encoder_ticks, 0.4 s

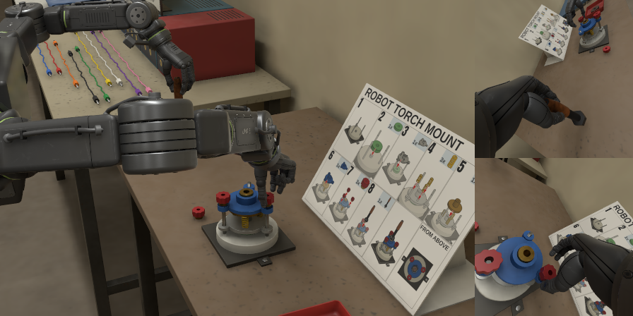R joints 107 36 -122 98 89 -31 19, 564 -89 121, 0 0 -100, 71 71 0, 47, tips 9 7 104, 20 66 106, 5 67 106, -8 34 55, -18 33 49. L joints 103 87 -99 109 104 -58 -21, 463 360 190, 0 0 -100, -76 65 0, 15, tips 13 -24 104, 17 -52 106, 3 -50 105, -10 -45 102, -23 -46 92. Torso joints 704. Base. Camera 261 -1041 715, 22 86 -46, 97 -25 -2
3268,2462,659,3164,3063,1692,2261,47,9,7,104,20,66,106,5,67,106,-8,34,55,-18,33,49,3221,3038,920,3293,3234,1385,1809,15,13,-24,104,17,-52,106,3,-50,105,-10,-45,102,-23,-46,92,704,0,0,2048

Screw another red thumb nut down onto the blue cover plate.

3264,2412,658,3126,3074,1699,2276,39,14,15,104,20,66,106,5,66,106,-9,34,56,-18,33,50,3222,3035,920,3290,3235,1383,1809,0,14,-38,100,17,-39,102,3,-49,105,-10,-45,102,-23,-46,92,703,0,0,2048
